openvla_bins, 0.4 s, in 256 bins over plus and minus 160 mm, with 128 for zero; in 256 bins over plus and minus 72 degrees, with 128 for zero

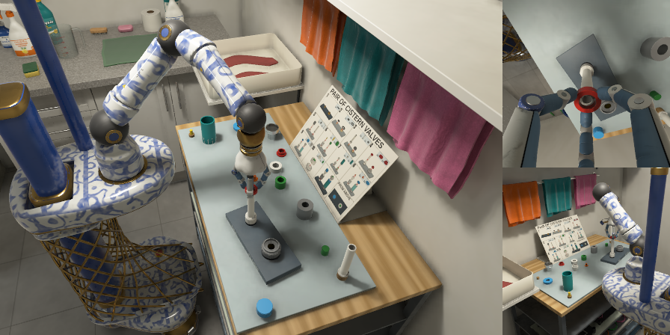R -2 61 1060, -1 73 69, 84 38 -39, 30, tips 0 -22 146, 22 12 146, -20 12 146. Base. Camera 1815, 0 -72 -70

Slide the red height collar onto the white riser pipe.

128 135 135 128 128 128 29 128 128 128 128 128 128 128 128 128 128 128 128
